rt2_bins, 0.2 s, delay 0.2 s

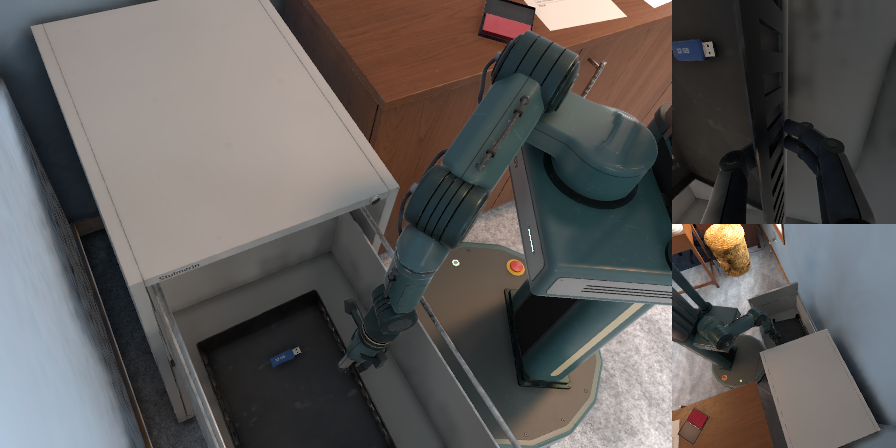R 366 176 62, 16 9 -98, -85 -49 -18, 0, tips 0 -7 122, 10 5 122, -10 4 122. Camera 512 586 1134, -8 -56 -82, -99 -2 12

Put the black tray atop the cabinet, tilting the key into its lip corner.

0 126 132 160 136 110 127 255 128 128 128 128 128 128 128 128 128
